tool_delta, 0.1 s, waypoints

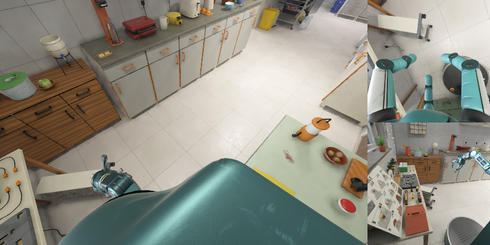R -356 700 157, -33 92 20, 91 37 -19, 60, tips 0 -39 152, 33 19 152, -33 19 153. Base. Head -51 55. Camera 868, 0 82 58, 100 0 0

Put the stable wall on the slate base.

R501498502500500499501t500500500i500501500m500501500 B519500527
